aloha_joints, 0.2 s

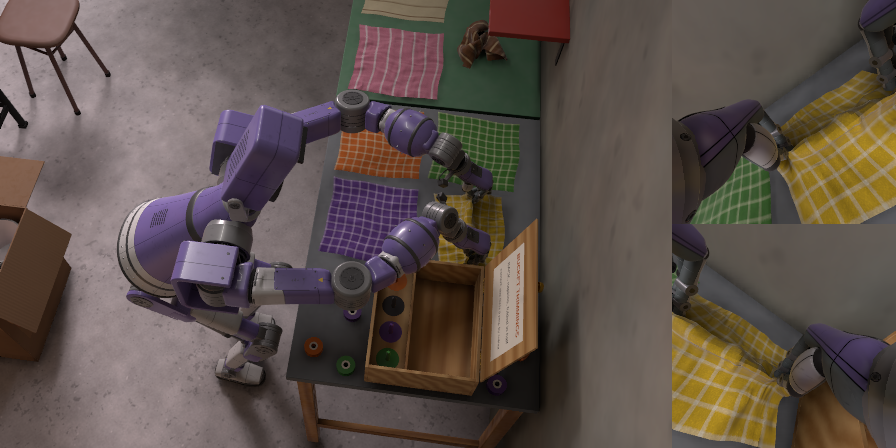R joints 125 -1 -90 53 57 -69 60, 704 71 832, 1 0 -100, 100 0 1, 0, tips 13 40 122, 21 47 125, 4 49 124, -12 47 122. L joints 113 43 -69 76 58 -67 33, 703 247 829, 0 0 -100, -100 0 0, 0, tips 12 -46 120, 22 -48 125, 4 -51 123, -12 -47 122. Torso joints 267. Base. Camera 480 -864 2583, -8 49 -87, 99 14 -1
[1.969, 0.742, -1.210, 1.323, 1.011, -1.166, 0.582, 0.00, 0.012, -0.046, 0.120, 0.022, -0.048, 0.125, 0.004, -0.051, 0.123, -0.012, -0.047, 0.122, 2.187, -0.012, -1.574, 0.930, 1.003, -1.196, 1.053, 0.00, 0.013, 0.040, 0.122, 0.021, 0.047, 0.125, 0.004, 0.049, 0.124, -0.012, 0.047, 0.122, 0.267, 0.000, 0.000, 0.000]

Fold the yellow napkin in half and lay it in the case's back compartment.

[1.994, 0.741, -1.198, 1.325, 1.027, -1.201, 0.571, 0.00, 0.019, -0.066, 0.110, 0.018, -0.027, 0.114, 0.004, -0.047, 0.120, -0.012, -0.048, 0.122, 2.210, -0.009, -1.556, 0.937, 1.015, -1.221, 1.041, 0.00, 0.018, 0.065, 0.109, 0.018, 0.027, 0.114, 0.005, 0.042, 0.120, -0.012, 0.047, 0.122, 0.267, 0.000, 0.000, 0.000]
